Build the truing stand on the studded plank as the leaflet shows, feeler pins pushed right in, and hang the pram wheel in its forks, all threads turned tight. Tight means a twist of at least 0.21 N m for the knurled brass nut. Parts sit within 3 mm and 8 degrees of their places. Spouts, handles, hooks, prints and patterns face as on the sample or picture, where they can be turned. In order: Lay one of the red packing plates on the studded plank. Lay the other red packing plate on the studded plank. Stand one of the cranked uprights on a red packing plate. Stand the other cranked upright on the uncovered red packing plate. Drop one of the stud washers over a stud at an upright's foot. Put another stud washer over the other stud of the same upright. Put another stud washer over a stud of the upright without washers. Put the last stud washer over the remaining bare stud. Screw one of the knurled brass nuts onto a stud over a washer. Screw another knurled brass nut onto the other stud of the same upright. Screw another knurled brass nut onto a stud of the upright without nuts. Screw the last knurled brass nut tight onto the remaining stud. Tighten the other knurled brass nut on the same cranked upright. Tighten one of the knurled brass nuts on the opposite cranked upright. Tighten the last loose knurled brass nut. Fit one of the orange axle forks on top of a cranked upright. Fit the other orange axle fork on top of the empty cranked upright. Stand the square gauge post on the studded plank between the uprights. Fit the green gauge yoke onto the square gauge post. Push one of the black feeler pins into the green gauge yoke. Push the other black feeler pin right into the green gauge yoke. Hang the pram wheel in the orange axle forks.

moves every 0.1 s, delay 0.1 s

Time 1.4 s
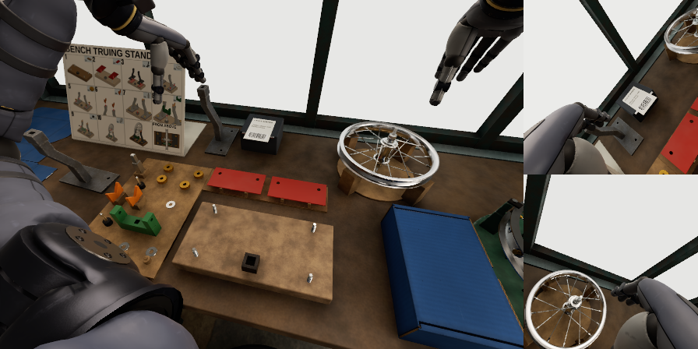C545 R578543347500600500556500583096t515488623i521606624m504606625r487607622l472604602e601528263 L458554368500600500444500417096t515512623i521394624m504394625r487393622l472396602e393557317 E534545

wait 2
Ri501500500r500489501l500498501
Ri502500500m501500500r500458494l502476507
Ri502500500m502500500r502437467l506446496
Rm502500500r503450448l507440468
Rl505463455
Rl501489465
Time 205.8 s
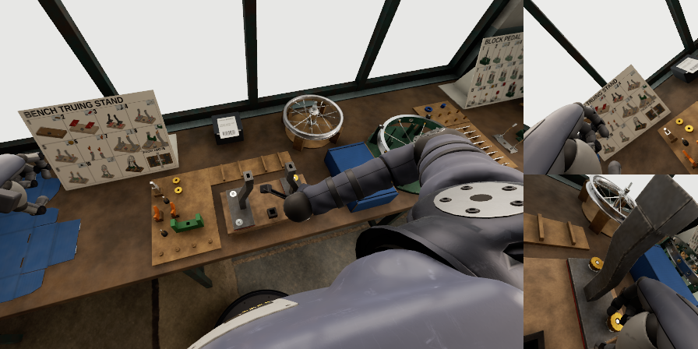C557 R534677335501600500550500587023t515520624i516573625m506544574r490540566l479539559e590590322 L397599306496598520520521404021t517478606i517428608m506457574r490460566l479461560e367552201 E473557

R513501486i499501500
R507500483i499498500
R499500483i499495500
R493500486i500494500
R487500490i501493500e489507503
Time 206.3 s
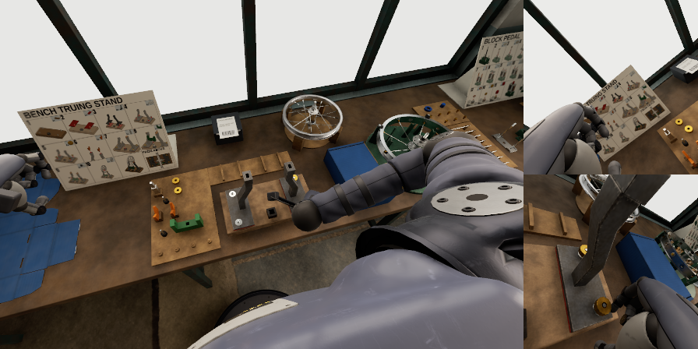C557 R538677329501600500550500587026t515520624i513577626m506544574r490540566l479539559e593589320 L397599306496598520520521404021t517478606i517428608m506457574r490460566l479461560e366552201 E473557

R484500495
R482500502i502492499
R481500510
R487500515i501500500
R495500516i500502501
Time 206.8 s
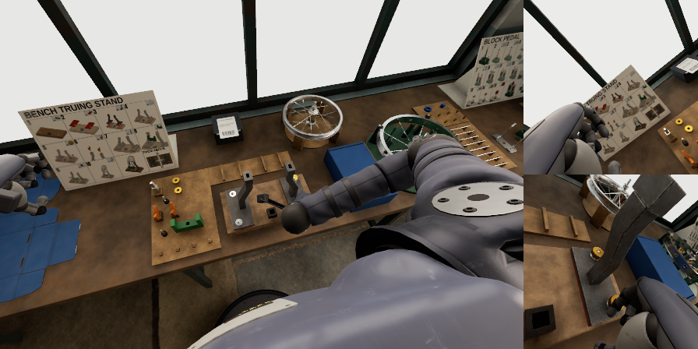C557 R531677329501600500550500587022t515520624i515569625m506544574r490540566l479539559e588593321 L397599306496598520520521404021t517478606i517428608m506457574r490460566l479461560e367552201 E473557

R503500514i500503501
R508500512i500503500
R508500512
R508500512i499504500
Ri499503500
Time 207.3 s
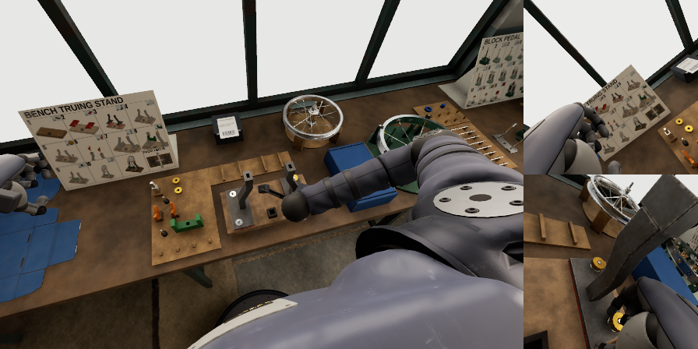C557 R532677336501600500550500587023t515520624i516572625m506544574r490540566l479539559e589591322 L397599306496598520520521404021t517478606i517428608m506457574r490460566l479461560e367552201 E473557

hold
R500499500
Ri500499500
hold
Lt500502504i499497506
Lt501510513i498486514
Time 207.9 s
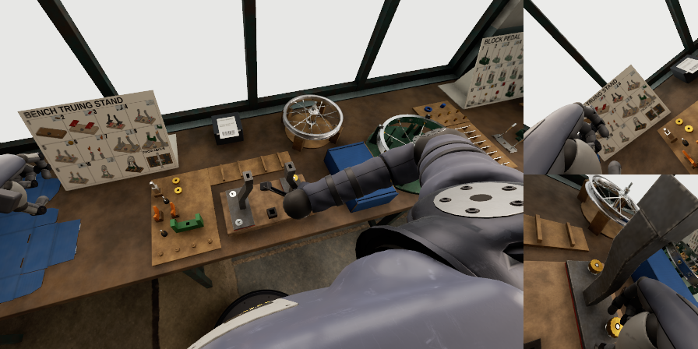C557 R533677337501600500550500587024t515520624i515573625m506544574r490540566l479539559e590590322 L397599306496598520520521404021t517478606i517428608m506457574r490460566l479461560e367552201 E473557

Lt501522517i498474516
Lt500529511i500472508
Lt500523503i501483501
Lt498512500i501493499
hold
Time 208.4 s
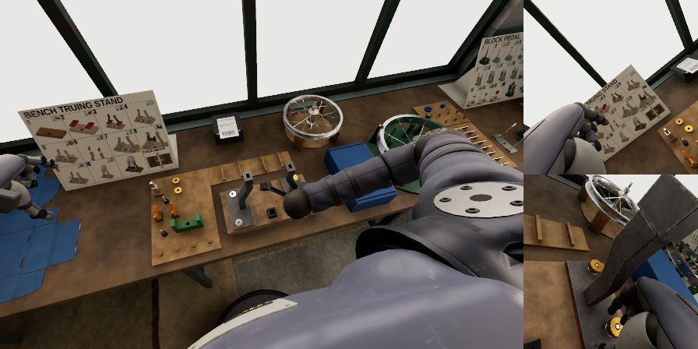C557 R533677337501600500550500587023t515520624i515573625m506544574r490540566l479539559e590590322 L397599306496598520520521404066t517507624i515396624m506457574r490460566l479461560e367552201 E473557

Lt498501500
R500498500 L501502501t499492501i500504501
R500488500 L504511508500498500500t500485501i500512501
R502475501500498500500e508486504 L509522516499495499500t500486501i500512501
R506463505501495500500e516476503 L513534524498492499500t500489500i500510500
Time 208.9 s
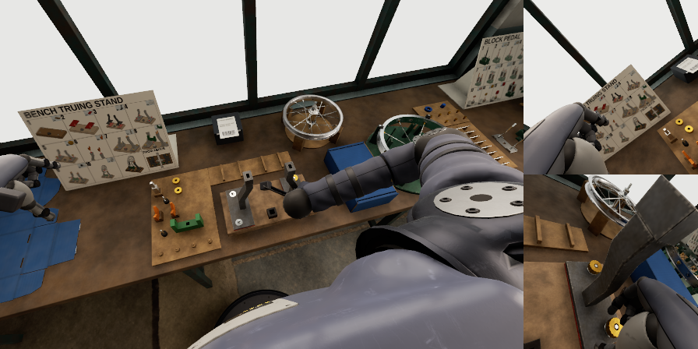C557 R533675337501600500550499587023t515520624i515573625m506544574r490540566l479539559e591589322 L397601308496598520521521404060t515504625i515401626m506457574r490460566l479461560e366553203 E473557

R511455509502491500500e524468499 L515541530498489499500t500489500i500510500
R514452511503488500500 L518544532497487498500t500488500i500511500
R516453511504487500500 L518544532497485498500t500488500i500511500
R518453512504485499500 L518543531497484498500t500491500i500511500
R518453512504484499500 L517543531497483498500t500498500i500503500e523529552
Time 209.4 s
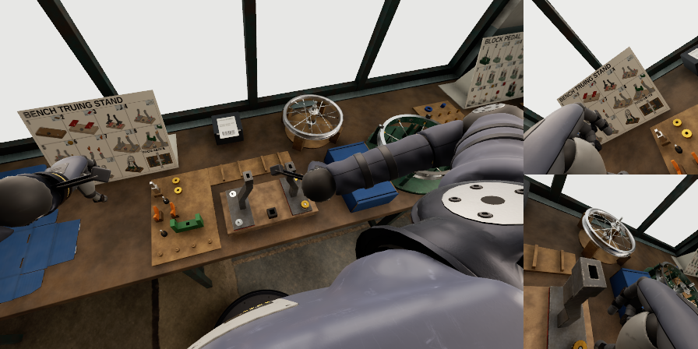C557 R539652341501600505535496594023t515520624i515573625m506544574r490540566l479539559e604573320 L405622322496599514541515410032t515485625i515419626m506457574r490460566l479461560e369565229 E473557

R518453513505483500500 L517544531497483498500i500503500e527527550
R518454513505482500500 L517544532497483498500t500500499i500503499e532527547
R519454513504482500500 L517544532497483498500t500495499i500508499m500500498r500500499l500500498e537528543
R519453513504483500500 L516543531497483498500t500498500i500502500m500500501r499500500l500501500e541527540
R519453512505484500500 L516544530497484498500t500495500i500504500m500500499r500500499l500500499e544526536
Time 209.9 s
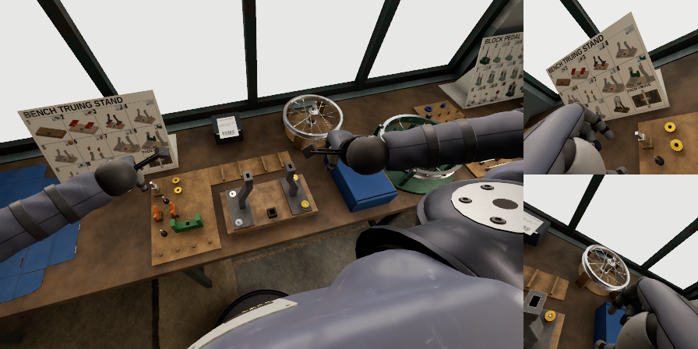C557 R549627349499599513504487599023t515520624i515573625m506544574r490540566l479539559e622551302 L415645339497600507567507426023t515480624i515428625m506457573r490460565l479461559e385580254 E473557

R519453513505485500500 L515545530497485498500t500501500i500498500m500500501r500500501l500500501e548524533
R518454513504486500500 L514547528498487498500e551523530
R518455513503487500500 L512547525498489498500e554520525
R515461511502490500500 L508543516499492499500e546517517
R511470509502494500500 L504534508500495500500
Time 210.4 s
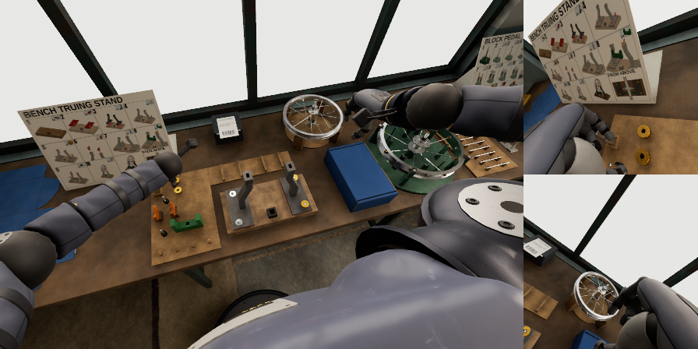C557 R558602356495598519477480595023t515520624i515573625m506544574r490540566l479539559e629536278 L423670354500600501584501446023t515480624i515427625m506457574r490460566l478461560e411592272 E473557

R505484504501497500500 L500520502500498500500
R501494501
L498501500
hold
hold
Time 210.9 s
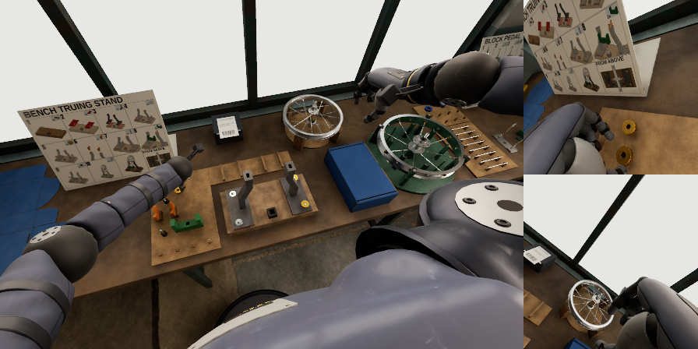C557 R561594358494598520472479594023t515520624i515573625m506544574r490540566l479539559e629532273 L424679356500600500587500450023t515480624i515427625m506457574r490460566l478461560e421596274 E473557

L500510500
R500500500 L498520499
L499520499
L500512500
L500506500
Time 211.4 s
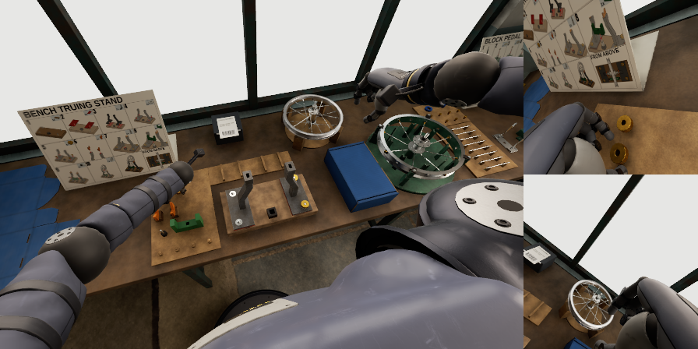C557 R561594358494598520472479594023t515520624i515573625m506544574r490540566l479539559e629532273 L423685356500600500586500450023t515480624i515427625m506457574r490460566l478461560e425598274 E473557

hold
hold
hold
Lt500496500i500504500
hold
Lt500496500
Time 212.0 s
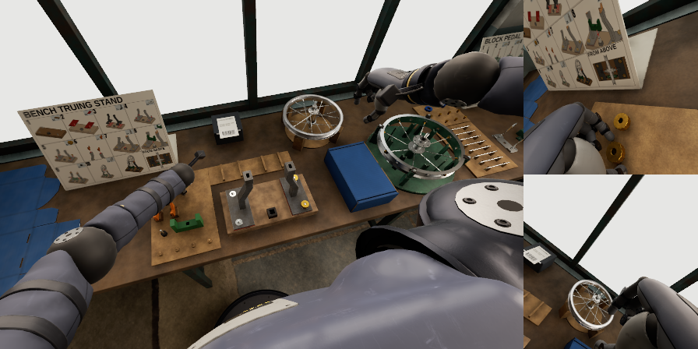C557 R561594358494598520472479594023t515520624i515573625m506544574r490540566l479539559e629532273 L423687356500600500586500450020t515478624i516429625m506457574r490460566l478461560e427599275 E473557

Lt500497500i500504500
Lt500497500
Lt500497500i500504500
Lt500497500i500504500
Lt500501500i500504500
Lt500498499i500503499
Lt500492498i500506498m500500498r500499498l501500498
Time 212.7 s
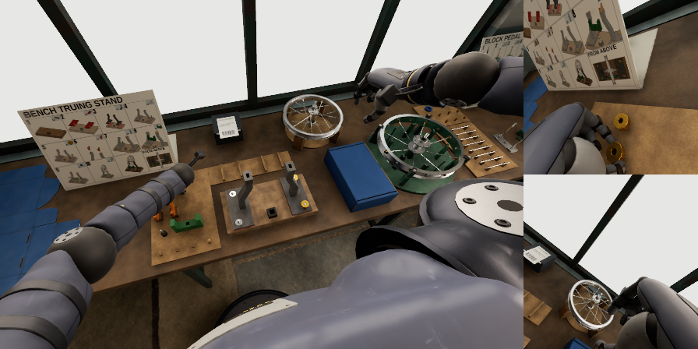C557 R561594358494598520472479594023t515520624i515573625m506544574r490540566l479539559e629532273 L423687356500600500586500450014t515474624i516434626m506457574r490460566l478461560e427599275 E473557

Lt501487497i501509497m500500497r500500497
Lt501489498m500500497r500500497l501500497
Lt501489498i501509498m500500497r500500497
Lm500500497r500500497l501500497
Lm500500497r500500497
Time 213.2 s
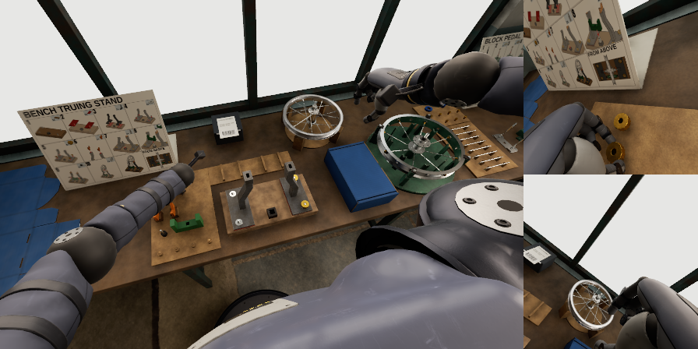C557 R561594358494598520472479594023t515520624i515573625m506544574r490540566l479539559e629532273 L423687356500600500586500450011t515472624i515436625m506457571r490460563l479461557e427599275 E473557

Lt501490498i502510497m500500497r500500497l500500498
Lm500500497r500500497l500500498
L502494499
L505483498m500500497r499499498l500499498
L513474493
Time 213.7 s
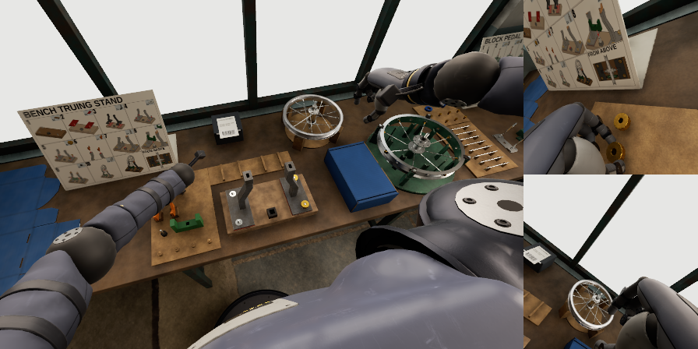C557 R561594358494598520472479594023t515520624i515573625m506544574r490540566l479539559e629532273 L424686355500600500586500450011t515472624i516436625m507457566r491460558l479461553e426599274 E473557

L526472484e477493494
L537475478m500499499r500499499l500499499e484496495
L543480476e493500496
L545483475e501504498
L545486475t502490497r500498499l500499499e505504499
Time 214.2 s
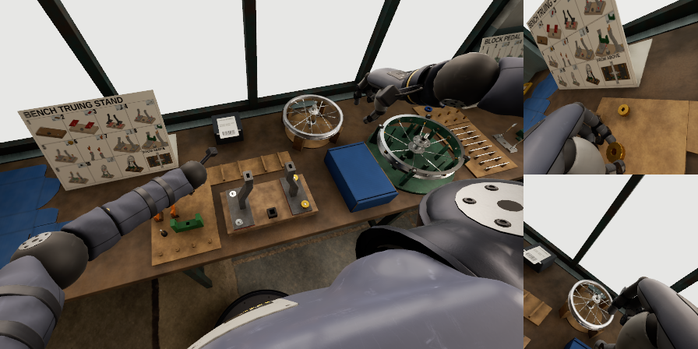C557 R561594358494598520472479594023t515520624i515573625m506544574r490540566l479539559e629532273 L438673347500600501586500450012t515472624i516436625m507456563r490459557l478459551e417597272 E473557

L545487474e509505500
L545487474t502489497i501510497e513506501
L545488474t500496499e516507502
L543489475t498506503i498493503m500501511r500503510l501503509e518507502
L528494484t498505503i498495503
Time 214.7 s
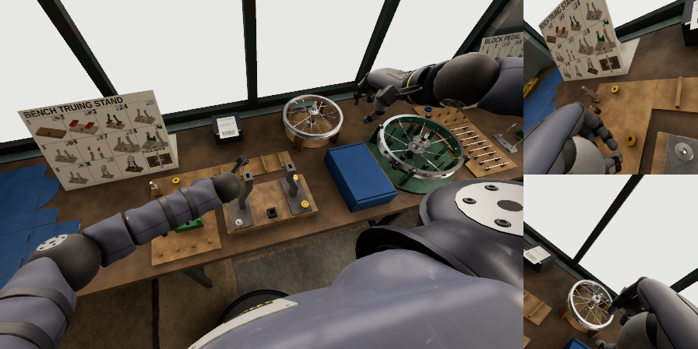C557 R561594358494598520472479594023t515520624i515573625m506544574r490540566l479539559e629532273 L462666334500600501586500450000t517462621i517445622m507456563r490457556l478458550e422600272 E473557

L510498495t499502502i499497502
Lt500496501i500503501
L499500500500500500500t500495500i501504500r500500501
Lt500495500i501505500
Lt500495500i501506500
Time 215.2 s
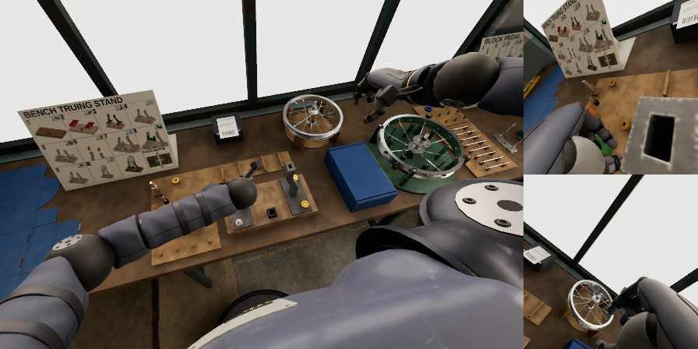C557 R561594358494598520472479594023t515520624i515573625m506544574r490540566l479539559e629532273 L469664330500600500587500450000t515464625i516442626m507457574r490460566l479461559e426601272 E473557

L500499500t500503500i500498500
L497491502t500514500i499487500
L491482505t500519500i499481500
L478481513i499485500
L467488520
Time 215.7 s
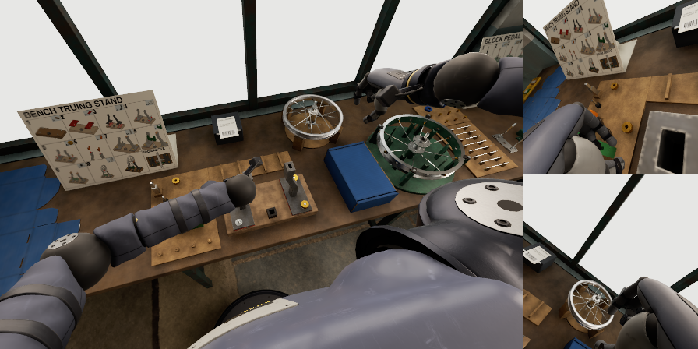C557 R561594358494598520472479594023t515520624i515573625m506544574r490540566l479539559e629532273 L467660331500600500586501450012t515472625i516434626m507457574r490460566l479461559e423600273 E473557

L464504522e484491500
L468522519e491497498
L476535514
L487542508
L495540503
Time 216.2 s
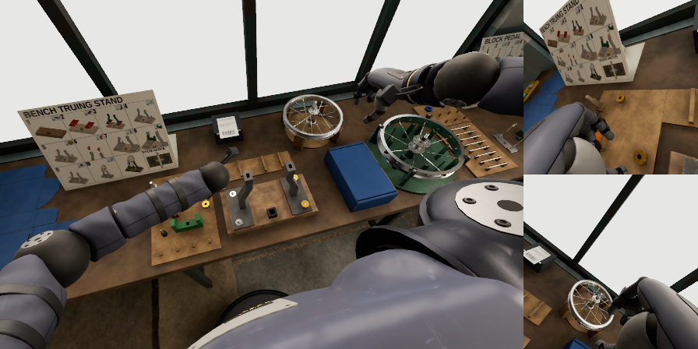C557 R561594358494598520472479594023t515520624i515573625m506544574r490540566l479539559e629532273 L451666340500600500587500450023t515480625i515427626m507457574r490460566l479461559e418597272 E473557

L499532500500500500500
L501518499
hold
L500501500
hold
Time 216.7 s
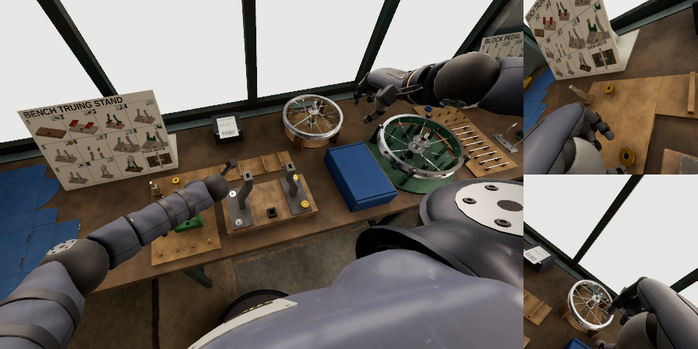C557 R561594358494598520472479594023t515520624i515573625m506544574r490540566l479539559e629532273 L450679341500600500587500450023t515480625i515426626m507457574r490460566l479461559e423602270 E473557

hold
L502495500
L503491500500500499500
L502496500
L501506500e503499502
